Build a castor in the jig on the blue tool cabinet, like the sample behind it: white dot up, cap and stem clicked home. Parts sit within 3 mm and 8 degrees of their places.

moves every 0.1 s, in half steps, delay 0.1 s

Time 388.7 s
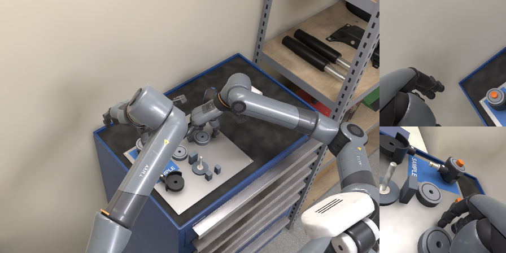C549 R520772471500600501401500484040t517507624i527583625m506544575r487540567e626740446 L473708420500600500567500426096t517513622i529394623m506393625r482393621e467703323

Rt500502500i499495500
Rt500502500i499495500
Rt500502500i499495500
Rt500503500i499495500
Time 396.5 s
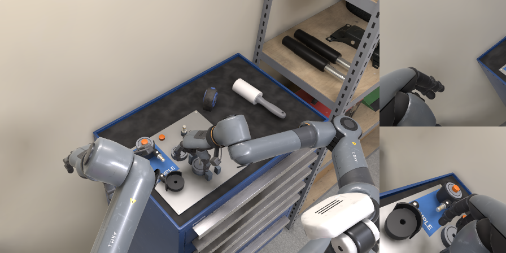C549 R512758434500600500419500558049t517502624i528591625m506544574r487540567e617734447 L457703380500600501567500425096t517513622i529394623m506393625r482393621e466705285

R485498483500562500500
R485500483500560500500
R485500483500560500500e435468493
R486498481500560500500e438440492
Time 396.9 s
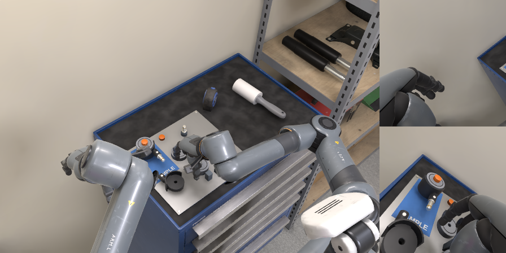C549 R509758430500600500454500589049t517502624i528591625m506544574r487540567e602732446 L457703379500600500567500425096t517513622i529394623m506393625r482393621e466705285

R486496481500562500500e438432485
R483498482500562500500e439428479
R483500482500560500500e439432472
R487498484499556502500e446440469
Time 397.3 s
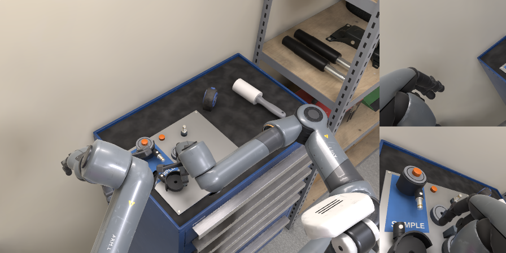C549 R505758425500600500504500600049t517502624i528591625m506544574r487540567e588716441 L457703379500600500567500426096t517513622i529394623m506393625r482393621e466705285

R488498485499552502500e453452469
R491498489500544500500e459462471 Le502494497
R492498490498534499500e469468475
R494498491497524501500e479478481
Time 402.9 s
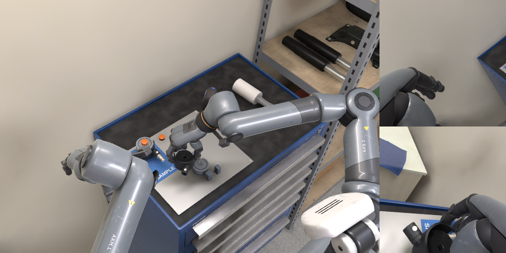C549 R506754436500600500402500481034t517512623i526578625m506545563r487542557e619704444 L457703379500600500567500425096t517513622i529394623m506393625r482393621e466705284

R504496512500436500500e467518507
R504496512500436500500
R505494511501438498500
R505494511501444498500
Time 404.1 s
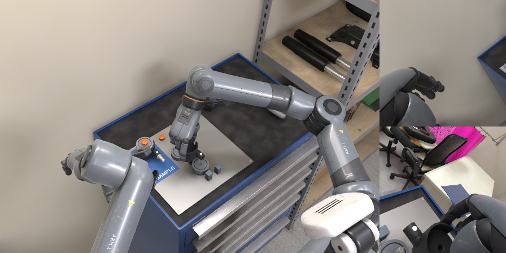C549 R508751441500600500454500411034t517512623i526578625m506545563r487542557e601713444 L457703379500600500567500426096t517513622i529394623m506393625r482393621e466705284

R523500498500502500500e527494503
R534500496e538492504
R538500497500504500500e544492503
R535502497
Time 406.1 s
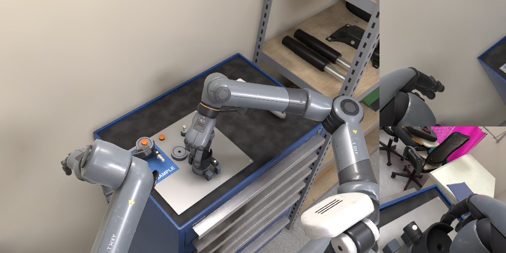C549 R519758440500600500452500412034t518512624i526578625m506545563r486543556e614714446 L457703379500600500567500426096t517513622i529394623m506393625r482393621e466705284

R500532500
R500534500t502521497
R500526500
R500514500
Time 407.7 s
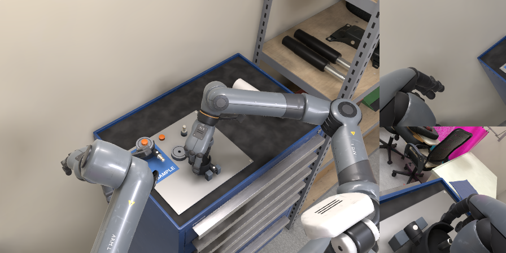C549 R519766440500600500452500412039t517509624i527583625m506545564r486543556e614717447 L457703379500600500567500426096t517513622i529394623m506393625r482393621e466705284

Rt500492500i501510500m500500506r500498506
Rt500494500i501507500m500500506r500497506
Rm500500506r500498506
R500496500m500499505r500499505
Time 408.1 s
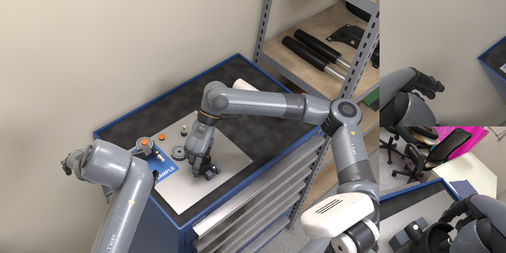C549 R519766440500600500452500412049t517502624i528591625m506545571r487540564e614717447 L457703379500600500567500425096t517513622i529394623m506393625r482393621e466705284

R500484500m500499504e502484497
R498470499500502500500e499482497
R496452502500508500500e502482497
R492450509500518500500m500500501e502480497
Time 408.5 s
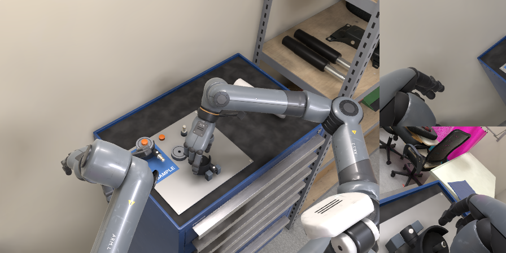C549 R518758441500600500448500415049t517502624i528591625m506544574r487540566e614714446 L457703379500600500567500425096t517513622i529394623m506393625r482393621e466705284

R482470517500534500500
R473494526500548500500
R468506529500558500500
R467512531499560502500
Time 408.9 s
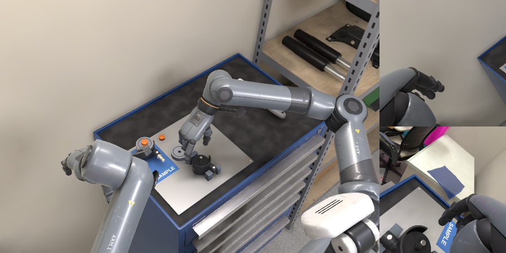C549 R513757445501600500423501436049t517502624i528591625m506544575r487540566e616711446 L457703379500600500567500426096t517513622i529394623m506393625r482393621e466705284

R467512531501560503500e509486497
R468512529502560501500e503480495
R470510528502556501500e501482496
R473510523499550502500
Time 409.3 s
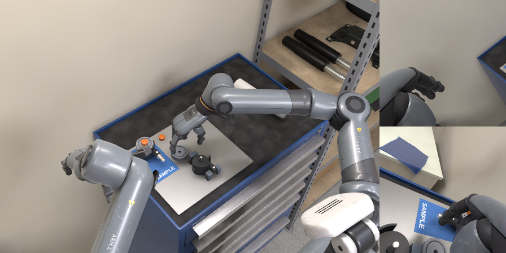C549 R506759452501600500403501475049t517502624i528591625m506544575r487540566e617708445 L457703379500600500567500425096t517513622i529394623m506393625r482393621e466705284

R478510519499540502500
R483508515502530501500
R489504509502520501500
R494502506500512500500
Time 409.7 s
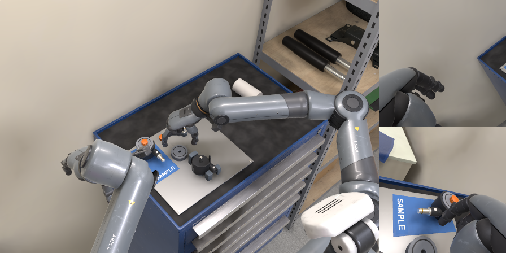C549 R502761455500600500400500499049t517502624i528591625m506544575r487540566e615707444 L457703379500600500567500426096t517513622i529394623m506393625r482393621e466705284

R498500503500506500500
hold
hold
R503510499t500504500i500498500
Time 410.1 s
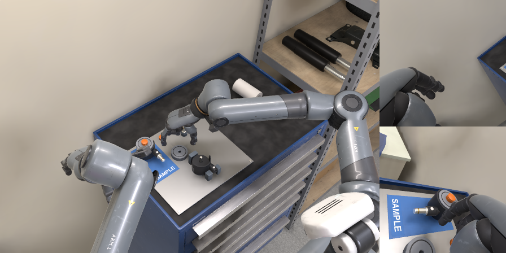C549 R502761456500600500400500502049t517502624i528591625m506544575r487540566e615707444 L457703379500600500567500426096t517513622i529394623m506393625r482393621e466705284

R504520498i500497500
R504530498i500497500
R504534498502500501500t500503500
R503534499t500509500i499492500m500500498r500500499e502504501
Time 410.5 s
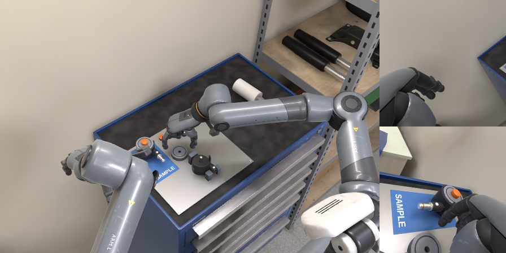C549 R502767455500600500400500502044t517506624i527588625m506544575r487540566e616709445 L457703379500600500567500426096t517513622i529394623m506393625r482393621e466705284

R502528501500500500500t500501500i500499500m500501500r500500501
R500520500t500508500i499492500m500500499r500500499
R500514500t500496500i500503500m500500501r500500501
hold
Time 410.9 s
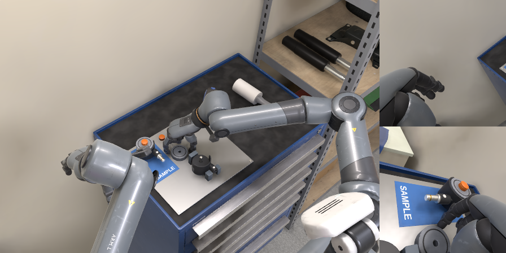C549 R502772456500600500400500502037t517510624i527583626m506544574r487540566e615709445 L457703379500600500567500425096t517513622i529394623m506393625r482393621e466705284

hold
Rt500496500
Rt500498500i500502499
Rt500502500i500499500
Rt500504500i500496500
Ri500495500
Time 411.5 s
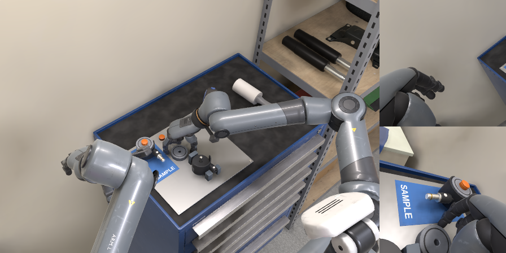C549 R503772456500600500400500502041t517507624i527584625m506544575r487540567e615709445 L457703379500600500567500426096t517513622i529394623m506393625r482393621e466705284

Rt500503500
Rt500503500i500495500
Ri500495500
Rt500503500i500495500
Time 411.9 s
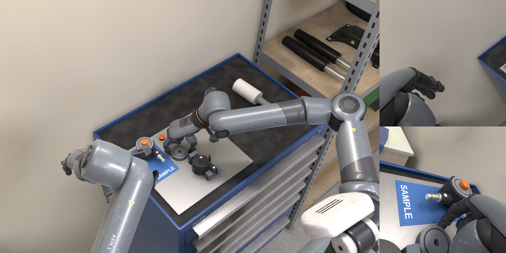C549 R503772456500600500400500502035t517510624i526578625m506544575r487540567e615709445 L457703379500600500567500426096t517513622i529394623m506393625r482393621e466705284

Rt500504500i500495500
Rt500499500i500499500
Rt500506500i499493499m500500499r500500499
Rt501514499i499486497m500500497r500500497
Rt502521497i499481495
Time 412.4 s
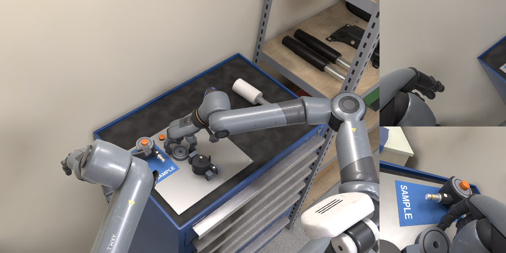C549 R503772456500600500400500502032t516510624i526575625m506544574r487540566e615709445 L457703379500600500567500426096t517513622i529394623m506393625r482393621e466705284

Ri499483496m500500497r500500497
R500492500t503522497i499481495m500500497r500500497
R500480500m500500497r500500497
R501464498m500500497r500500497
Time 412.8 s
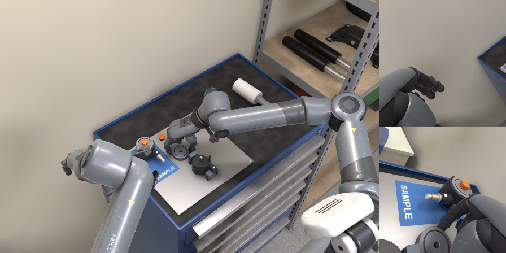C549 R503771456500600500400500502030t515512623i526574625m506544570r487540562e615709445 L457703379500600500567500426096t517513622i529394623m506393625r482393621e466705284

R501450498500498500500m500500497r500500497
R505432496500492500500
R512426496500482500500m500500497r500501498
R522440493500466500500
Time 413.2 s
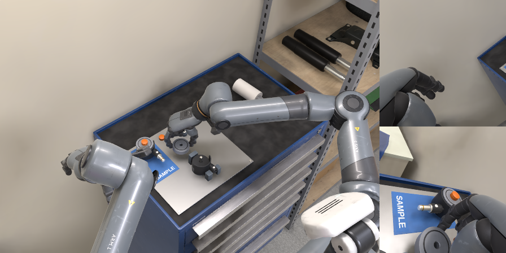C549 R503759455500600500400500498030t515512623i526574625m506544567r487540559e617706444 L457703379500600500567500426096t517513622i529394623m506393625r482393621e466705284

R530462487501452498500e508498498
R532488488501450498500t504521497m500501498r500501499e504506501
R528506487500454500500e502514504
R524516489498460499500
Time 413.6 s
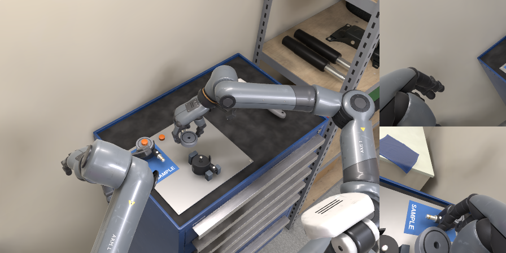C549 R510753452499600501408500460031t515512623i526574625m506545564r487542557e618707444 L457703379500600500567500425096t517513622i529394623m506393625r482393621e466705284

R519512493498470499500i498480495r500501499
R513510494498480499500
R508506496500486500500
hold
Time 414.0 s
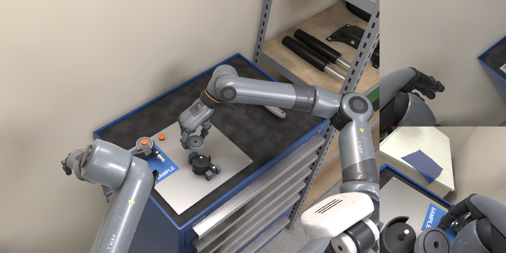C549 R513755451499600500416500446031t515512623i526574625m506545563r486543556e618710445 L457703379500600500567500425096t517513622i529394623m506393625r482393621e466705284

R501500498
hold
hold
R504500491
R508500481
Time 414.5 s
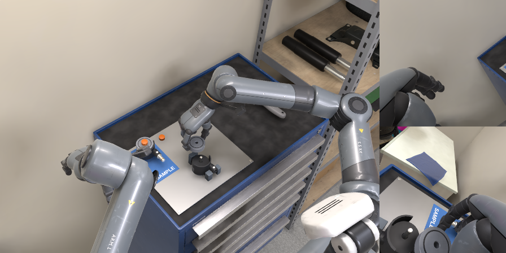C549 R514755451500600500417500444031t515512623i526574625m506545563r486543556e619710445 L457703379500600500567500426096t517513622i529394623m506393625r482393621e466705284

R513500473t505521497
R515502467
R513502470
R511500476
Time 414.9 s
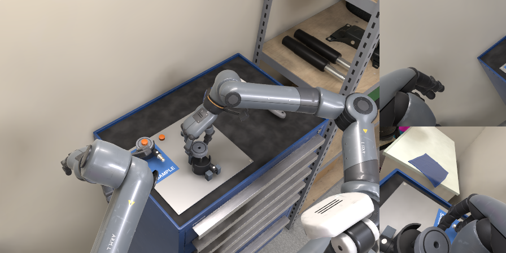C549 R517755444499600500417500444031t517512624i526574625m506545563r486543556e623709445 L457703379500600500567500426096t517513622i529394623m506393625r482393621e466705284

R506500484
R503502492
R502506497
R501510498e498496499
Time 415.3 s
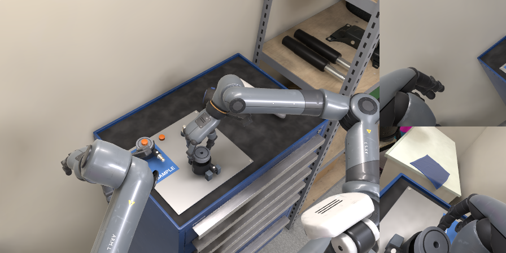C549 R517756441499600500417500444031t517512624i526574625m506545563r486543556e624709444 L457703379500600500567500426096t517513622i529394623m506393625r482393621e466705284

R500510500
R500508500
hold
R500502500
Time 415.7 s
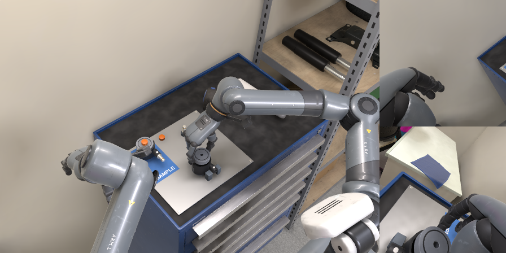C549 R518758441500600500417500444031t517512624i526574625m506545563r486543556e624709444 L457703379500600500567500425096t517513622i529394623m506393625r482393621e466705285

hold
hold
R500506500
R500512500
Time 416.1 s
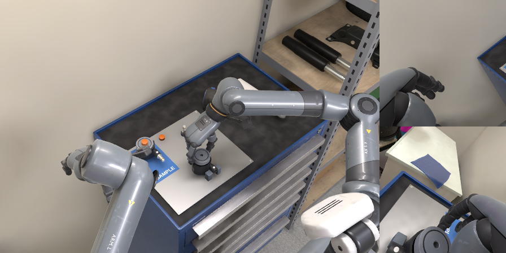C549 R517758441499600500417500444031t517512624i526574625m506545563r486543556e624709444 L457703379500600500567500425096t517513622i529394623m506393625r482393621e466705285

R500518500
R500520500
R500516500
R500510500
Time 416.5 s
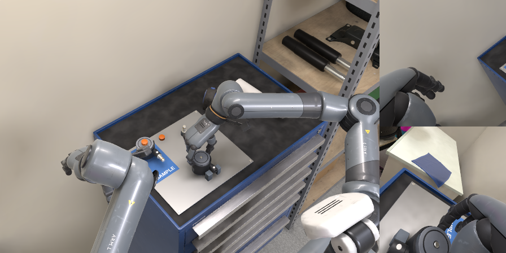C549 R517762441500600500417500444031t517512624i526574625m506545563r486543556e624710445 L457703379500600500567500426096t517513622i529394623m506393625r482393621e466705284

hold
hold
Rt503518498i499484497
Rt502511500i499495501m500499502r500500501
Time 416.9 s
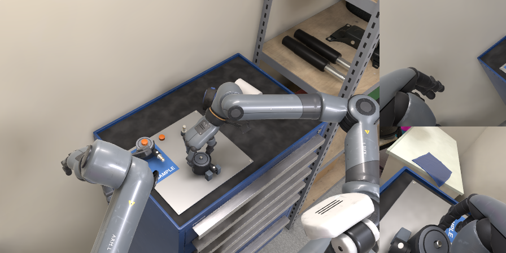C549 R517762441499600500417500444031t517512624i526574625m506545563r486543556e624710445 L457703379500600500567500426096t517513622i529394623m506393625r482393621e466705284

Rt501496502i501513503m500499505r500499503
Rt500483500i502523500m500501507r500499505
Rt500480499i502525498m500501507r500500507
Rt500484498m500500506r500499506
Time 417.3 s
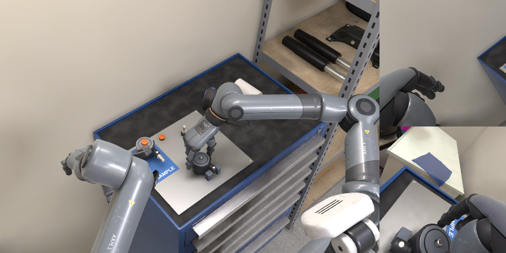C549 R517763441500600500417500444055t517499624i528596626m506545570r487542562e624710445 L457703379500600500567500426096t517513622i529394623m506393625r482393621e466705284

Rt500488498i501509498m500499504r500499505
hold
hold
Rm500500501
R500492500t500508502i500494501
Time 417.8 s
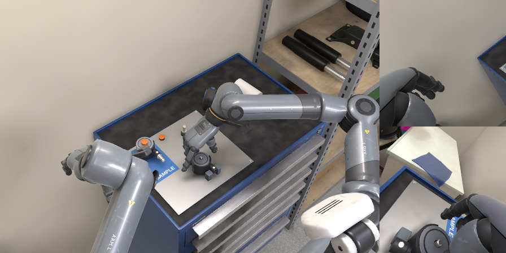C549 R517763441500600500417500444071t517487622i529604624m506544574r487541566e624710445 L457703379500600500567500426096t517513622i529394623m506393625r482393621e466705284

R500480500t500514502i499489501
R499466502t500514501i499490500
R495450504500502500500i499493498
R482450517500514500500i500493493
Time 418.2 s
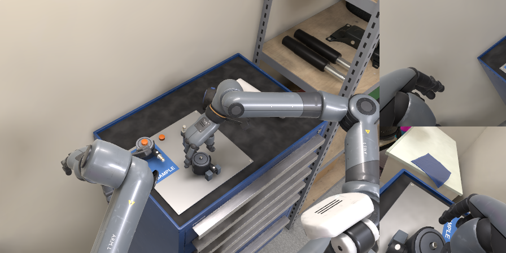C549 R517757442499600500417500445052t517500624i528592625m506544575r487541566e624709444 L457703379500600500567500426096t517513622i529394623m506393625r482393621e466705284

R459464540500528500500i499489486e467482500
R440488558498540499500t499487498i499489486e452484500
R429512568498546499500i499490490
R424526572500548500500t500500501i500502502
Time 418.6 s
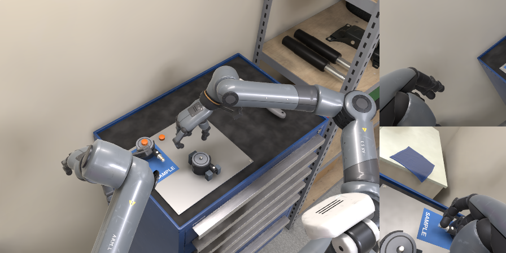C549 R507751451500600500406500466049t516496624i527578611m506544575r487541566e614706444 L457703379500600500567500426096t517513622i529394623m506393625r482393621e466705284

R423530573502550501500t501517500i500500504m500500498r500500499
R431536567502546501500t501505500i500498498m500499500r500499500
R442544555502538501500t500503498i499494495e442510493
R458550542502528501500t500503494i500497497m500500501r500500501
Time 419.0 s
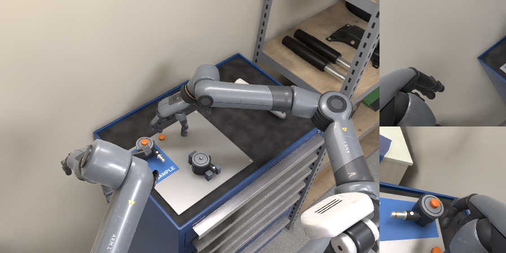C549 R491759466501600499400501500040t517503624i527575611m506544575r487540566e599709443 L457703379500600500567500426096t517513622i529394623m506393625r482393621e466705284

R477552523502516501500t500511487i500497500
R493548510502508501500t500512485i500497500
R498534503t500510489
R500520500t500507496
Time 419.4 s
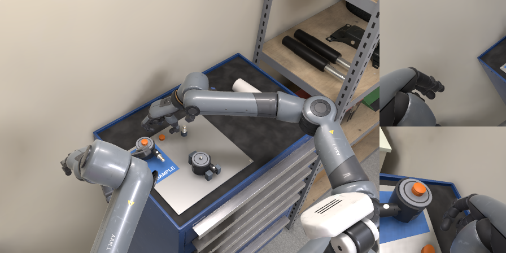C549 R487769471501600500401501511026t517515610i526571609m506544575r487540567e596713443 L457703379500600500567500426096t517513622i529394623m506393625r482393621e466705284

Rt500502500i499495498m500500499r500500499
Rt500501500i500500501m500500499
Rt500502499i500499500
Rt500503499i500502501m500500501
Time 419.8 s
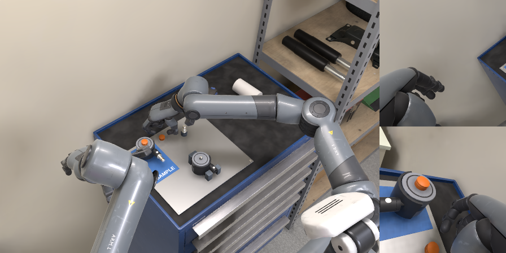C549 R487771471500600500401500511021t517519608i526569609m506544574r487540566e596713444 L457703379500600500567500426096t517513622i529394623m506393625r482393621e466705284

R502502501r500500501
R503506499
R502508497i500501500
R502510497
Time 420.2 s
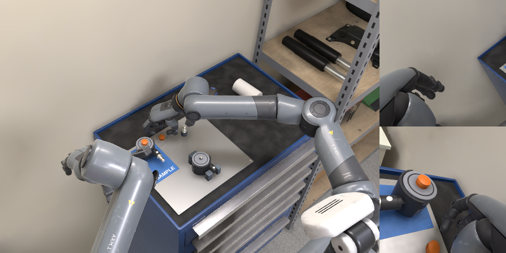C549 R487772471500600500401500511019t517522608i526570609m506544575r487540567e596713444 L457703379500600500567500426096t517513622i529394623m506393625r482393621e466705284

R504510498
R504510498
R501510498
R501510498
